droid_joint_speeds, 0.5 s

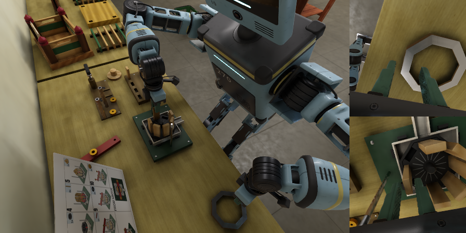R joints 133 30 -101 112 100 -82 86, 445 -97 942, 0 1 -100, 11 99 1, 24. L joints 139 80 -119 130 -93 81 -35, 370 366 876, 0 0 -100, 99 11 0, 40. Torso joints 387. Base. Camera 687 383 1566, -36 -50 -79, -83 55 3

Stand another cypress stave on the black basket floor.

[0.24, 0.07, 0.18, -0.09, 0.28, -0.26, -0.24, 0.71, 0.00, 0.00, 0.00, 0.00, 0.00, 0.00, 0.00, 0.64, -0.001, 0.000, 0.000, 0.000]
